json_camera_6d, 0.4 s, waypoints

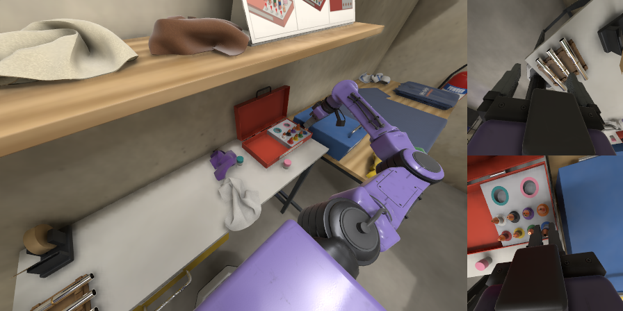R 369 -154 769, -22 39 89, 82 -42 39, 16. L -465 365 254, 1 67 74, 21 -73 65, 94. Base. Head -38 48. Camera 554, 0 -67 -74
{"right": {"position": [0.369, -0.154, 0.769], "rotation": [-0.528, -0.818, 0.229, 0.820, -0.421, 0.388], "gripper": 0.016}, "left": {"position": [-0.465, 0.365, 0.254], "rotation": [-0.978, -0.151, 0.144, 0.208, -0.727, 0.655], "gripper": 0.094}, "base": [0.000, 0.000, 0.000], "head": [-0.665, 0.838]}

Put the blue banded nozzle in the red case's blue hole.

{"right": {"position": [0.370, -0.144, 0.781], "rotation": [-0.527, -0.819, 0.229, 0.822, -0.422, 0.383], "gripper": 0.000}, "left": {"position": [-0.465, 0.365, 0.254], "rotation": [-0.977, -0.153, 0.147, 0.212, -0.727, 0.653], "gripper": 0.094}, "base": [0.000, 0.000, 0.001], "head": [-0.665, 0.838]}
